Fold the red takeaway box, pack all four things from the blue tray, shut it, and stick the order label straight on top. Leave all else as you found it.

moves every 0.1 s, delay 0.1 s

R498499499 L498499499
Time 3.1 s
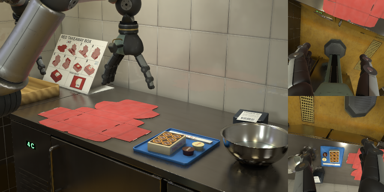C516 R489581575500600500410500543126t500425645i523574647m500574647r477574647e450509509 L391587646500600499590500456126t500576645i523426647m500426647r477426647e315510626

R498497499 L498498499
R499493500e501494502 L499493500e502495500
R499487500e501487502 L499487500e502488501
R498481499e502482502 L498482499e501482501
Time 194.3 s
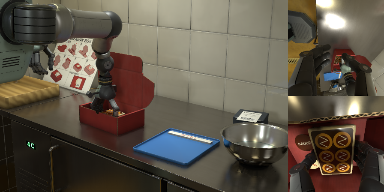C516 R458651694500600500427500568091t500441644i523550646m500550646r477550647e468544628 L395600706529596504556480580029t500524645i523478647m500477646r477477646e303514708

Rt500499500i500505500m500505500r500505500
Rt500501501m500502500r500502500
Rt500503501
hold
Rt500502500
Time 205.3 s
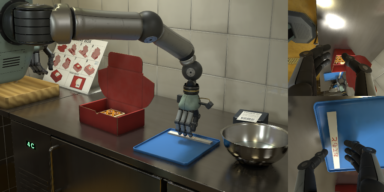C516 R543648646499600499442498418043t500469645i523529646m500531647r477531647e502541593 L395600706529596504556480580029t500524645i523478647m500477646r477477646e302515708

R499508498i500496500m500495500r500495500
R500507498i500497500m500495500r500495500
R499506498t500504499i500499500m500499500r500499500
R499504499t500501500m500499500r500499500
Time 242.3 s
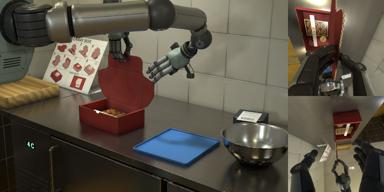C516 R517597668443567548433495426099t500441645i523557647m500557647r477557647e509529571 L478587704519598505565483574005t500511644i523489647m500489647r477488647e390503689

Rt500502500m500498500r500498500 Lt500496500i500505500m500505500r500505500
Rt500501500i500501500m500501500r500500499 Lt500501500i500501500m500502500r500505500
Rt500504500i500498500m500498500r500498500 Li500500499m500499500r500505500
Rt500500499i500499500m500499500r500499500 Lt500496499i500503499m500502499r500501500
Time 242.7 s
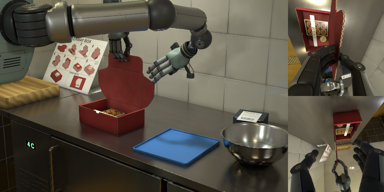C516 R517597668443567548433495426097t500442645i523556647m500556647r477556646e509529571 L478587704519598505565483574001t500511645i523492647m500492647r477492647e390503689

Rt500499500i500500499m500501500 Lt500491496i500505498m500504498r500501498
Rt500504500i500498500m500498500r500496500 Lt500487495i500507498m500507498r500503498
Rt500501500i500499500m500499500r500498500 Lm500506498r500504498
Rt500503500i500498500m500499500
Rt500506500i500496500m500497500r500497500 L498499499502500499500
Rt500502500i500497500r500498500 L495500497506500495500i500507497
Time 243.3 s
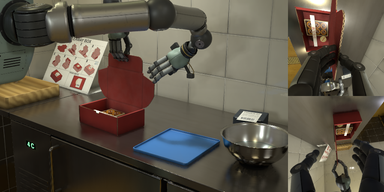C516 R517597668443567548433495426092t500445645i523554646m500555647r477553646e509529571 L478587704519598506565483574000t500509645i523493647m500493647r477492646e390503689

Rt500500501i500499500m500499500 L492501494510500490500
Rt500503500i500497500m500498500r500497500 L491502493513500487500
Rt500501500i500497500m500497500 L491502493513499487500
Rt500504500i500495500m500495500r500495500 L492503493513499488500
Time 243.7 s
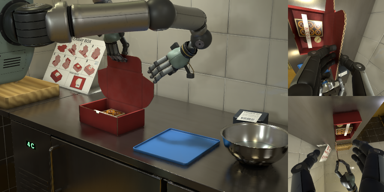C516 R517597668443567548433495426087t500447645i523551646m500553647r477550646e509529571 L476587702533592521561462570000t500510645i523493647m500493647r477493646e382501695

Rt500504500i500495500m500494500r500495500 L493504494513499488500
Rt500503500i500495500r500495500 L494505494513499488500e495499503
Rt500504500i500495500m500495500r500495500 L494506495513500487500e500501501
Rt500506500i500495500m500495500r500495500 L494508495513500487500
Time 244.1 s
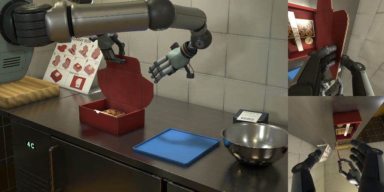C516 R517597668443567548433495426078t500451645i523545646m500547647r477545646e509529572 L474588699548579538551440561000t500511646i523493646m500493646r477493646e377500697

Rt500509500i500495500m500494500r500495500 L494510495513499488500i500505498m500504498r500502499
Rt500510500i500495500m500495500r500495500 L494512495513499489500
Rt500509500i500495500m500495500r500495500 L495513495512500489500
Rt500504500i500495500m500495500r500495500 L494515495509500491500
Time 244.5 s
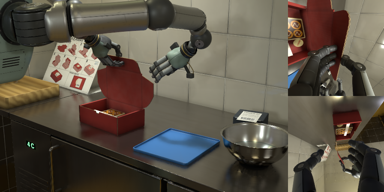C516 R517597668443567548433495426064t500459645i523540646m500541647r477540646e509529572 L473590697560561552538421548000t500512646i523494646m500494645r477494645e380501696

Rt500505500i500495500m500494500r500495500 L493516494507500494500t500486494i500503500m500502500
Rt500505500i500495500m500495500r500495500 L494517494506500495500
Ri500495500m500495500r500495500 L494516495505500495500t500490495i500501500m500501500
Rt500505500i500495500m500495500r500495500 L494514495t500497499i500501499m500501500r500501500e512512495
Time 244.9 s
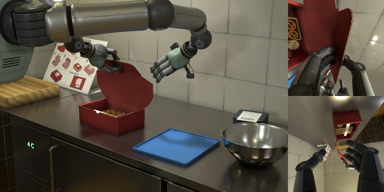C516 R517597668443567548433495426053t500464645i523534646m500535647r477534646e509529572 L471595695565548558529413540000t500512646i523495646m500495646r477494645e386507695

Rt500505500i500495500m500495500r500495500 L495512496t500500501m500501499r500501500
Rt500506500i500495500m500495500r500495500 L496511498t500500501i500500499m500500499r500499500
Rt500506500i500495500m500495500r500495500 L496510499t500499500r500499500
Rt500505500i500495500m500495500r500495500 L497508498500500501500t500498499i500499500m500499500
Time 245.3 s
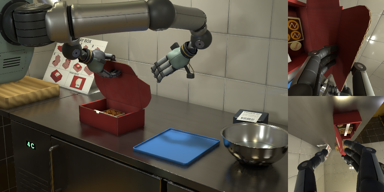C516 R517597668443567548433495426043t500469645i523529647m500530647r477529647e509529572 L470599694566547559528412539002t500515647i523496645m500495645r477494645e389510693

Rt500503499i500499500m500499500r500499500 L497508497t500498498i500499500m500499500r500499500
Rt500506498i500497499m500497499r500497499 L497509497499500501500t500501498i500495500m500495500r500495500
Rt500501500i500500501m500499500r500500501 L497511498498500502500t500498498i500495501m500498501r500498500
Rt500504500i500498500m500498500r500498500 L497513500497500503500t500501498i500493501m500495501r500495500
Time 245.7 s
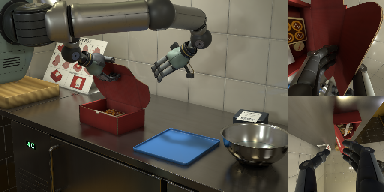C516 R517597668443567548433495426034t500475644i523525646m500526646r477525646e509529572 L469602693566548558529413540006t500517646i523493645m500493645r477492645e390512693

Rt500506499i500497500m500497500r500497500 L497514500497500503500t500499498i500496501r500497501
Rt500499500i500499500m500499500r500499500 L498515500497500503500t500502498i500493501m500493501r500493501
L498514499497500503500t500506499i500491501m500490501r500490501
L498510500498500502500t500511499i500488501m500487501r500488501
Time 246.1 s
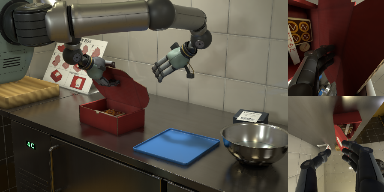C516 R517597668443567548433495426029t500477644i523524647m500524647r477524647e509529572 L469608692563554556533416543012t500518644i523487646m500488646r477487646e390514694

Lt500511499
Lt500510499i500494500
Lm500497500
Lt500504501
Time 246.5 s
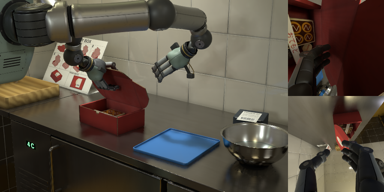C516 R517597668443567548433495426032t500474645i523524647m500525647r477524647e509529572 L469610692563555555534417545034t500529643i523477647m500477647r477476647e389515695

hold
R498498500 Lt500500501
R497498500 Lt500498501
Lt500497501
Lt500496501
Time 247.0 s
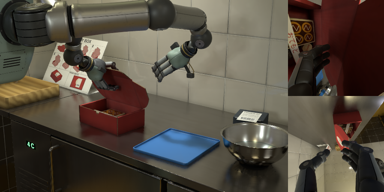C516 R517597668443567548433495426032t500474645i523524647m500525647r477524647e509529572 L469610692562555555534417545037t500531644i523476647m500476647r477476647e389515695

hold
Lt500496500
L495495497499501500500
L490487493497504500500e486483506
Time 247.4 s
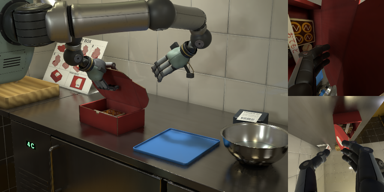C516 R517597668443567548433495426032t500474645i523524647m500525647r477524647e509529571 L469610692562555555534417545034t500527645i523476647m500476647r477476647e389515695

L488481492495507501500t500498500
L489480492495507501500
L491481494494507501500
L494481497494507501500
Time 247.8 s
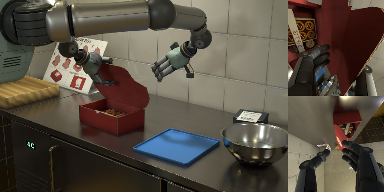C516 R517597668443567548433495426032t500474645i523524647m500525647r477524647e509529571 L465603689566559547539420546032t500526645i523476647m500476647r477476647e381507698

L497481500492507501500t500498500i500501500m500502500r500501500
L499483502488507502500
L501482504485508503500i500503500m500503500r500503500
L503482506485508503500t500496499i500501500m500501500
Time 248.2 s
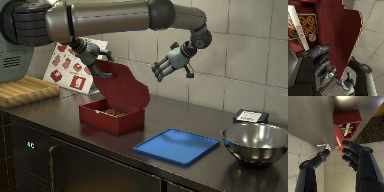C516 R517597668443567548433495426032t500474645i523524647m500525647r477524647e509529571 L464596689568566531546428552030t500525645i523476647m500477647r477477647e366501704

L503485506488506502500t500492498i500504499m500503499r500504499
Lt500499500i500501500m500501500r500501500
L499498500499501500500
hold
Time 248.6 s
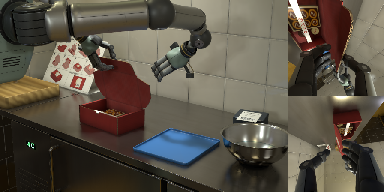C516 R517597668443567548433495426032t500474645i523524647m500525647r477524647e509529571 L465590691568572515552438559024t500521644i523479646m500479646r477480646e356501707

hold
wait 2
L498499500
L498499500
hold
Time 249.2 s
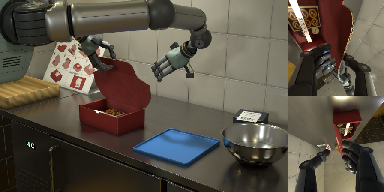C516 R517597668443567548433495426032t500474645i523524647m500525647r477524647e509529571 L465590691568572514553438558026t500523645i523479646m500479647r477479647e355501708

hold
Lt500497500i500503500m500503500r500502500
Lt500495498i500502499m500502499r500503499
L499499500500501499500t500488496i500505498m500506498r500506498
Lt500486495i500506498m500506498r500507498e501500499
L498499501t500483493i500508498m500508498r500509498
Lm500506498r500506498
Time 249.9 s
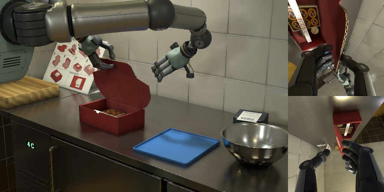C516 R517597668443567548433495426032t500474645i523524647m500525647r477524647e509529571 L465590691569571514553438558011t500513642i523484645m500485645r477485645e355501708

L499499499500500499500m500505498r500505498
L499499499t500493497i500504499m500504499
Lr500503499
L498498500t500490496i500507498m500507498r500507498
L499498500500501499500i500508498m500507498
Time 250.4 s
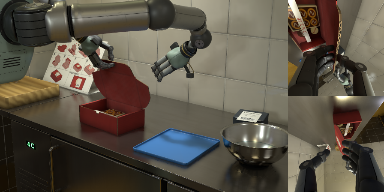C516 R517597668443567548433495426032t500474645i523524647m500525647r477524647e509529571 L466590691569571514552437558000t500506639i523488644m500489644r477489644e355501707

Lt500490496m500507498r500507498
Lt500489495i500508498m500508498r500507498
L498499500501500499500
L498501499505500496500t500488494i500509497r500508497
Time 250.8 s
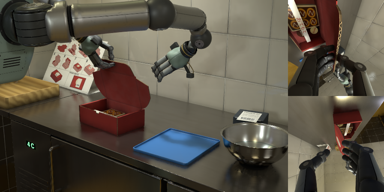C516 R517597668443567548433495426032t500474645i523524647m500525647r477524647e509529571 L466590691570570513552437558000t500506640i523489645m500489644r477490644e354501708

L498503499508500492500m500508497
L498503499510500490500t500487493e498519508
L499504500511500490500e497527511
L500505501510500491500e497528510
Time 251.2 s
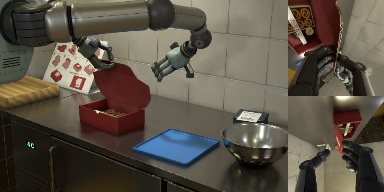C516 R517597668443567548433495426032t500474645i523524647m500525647r477524647e509529571 L466590691576562520546427551000t500506641i523489645m500490645r477491645e353505710

L500507501510500490500e495531510
L501508501511500490500e495536510
L501508502511500490500e495539509
L502509503511500490500e497538508
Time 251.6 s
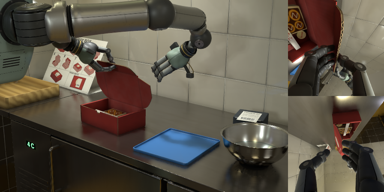C516 R517597668443567548433495426032t500474645i523524647m500525647r477524647e509529572 L466592691584547528535415539000t500506641i523489645m500490645r477491644e351517714

L503510505511500490500t500486493r500506498e502540505
L503510506510500491500e507536501
L503510507510500491500e511535499
L502507505507500494500e509525499
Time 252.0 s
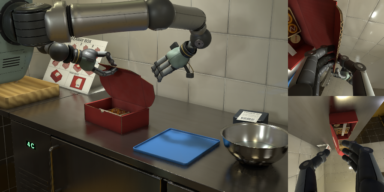C516 R517597668443567548433495426032t500474645i523524647m500525647r477524647e509529572 L468595693589530534522406525000t500507641i523489645m500490645r477491645e351532716

L500504503
hold
hold
L503497506499500501500e493502502
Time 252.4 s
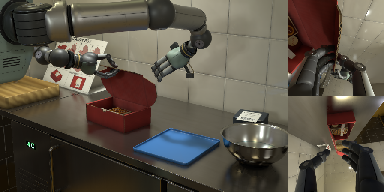C516 R517597668443567548433495426032t500474645i523524647m500525647r477524647e509529572 L469596694590524535518404520000t500506641i523490645m500490645r477491645e353538715

L507493512498500502500e487501503
L509492515497500503500e488497502
L509493514496501504500
L510495514497501503500t500485492i500510496r500506498
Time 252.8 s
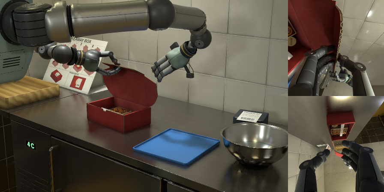C516 R517597668443567548433495426032t500474645i523524647m500525647r477524647e509529572 L472594698590527535520405523000t500507641i523489645m500490645r477491645e349538716

L511497515498500502500
L512499514498500502500
L512500513
L507501508502500498500
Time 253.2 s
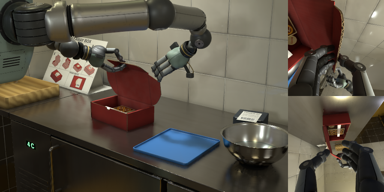C516 R517597668443567548433495426032t500474645i523524647m500525647r477524647e509529571 L477593704589532533524407527000t500507641i523488645m500490645r477492645e349535716

L502504503506500495500
L499510499509500492500
L497515497511500490500e513529495
L497519497511500490500e513540493
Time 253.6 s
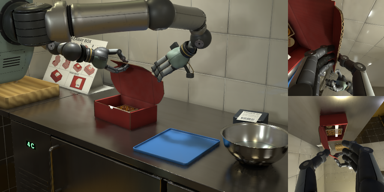C516 R517597668443567548433495426032t500474645i523524647m500525647r477524647e509529572 L479594706591525534518404521000t500507641i523489645m500490645r477492645e352539715

L499521498512500489500e511546490
L500520500512500489500e511549487
L500520501511500489500t500485492i500506498m500507498r500508497e509549484
L501520502511500489500e509547481
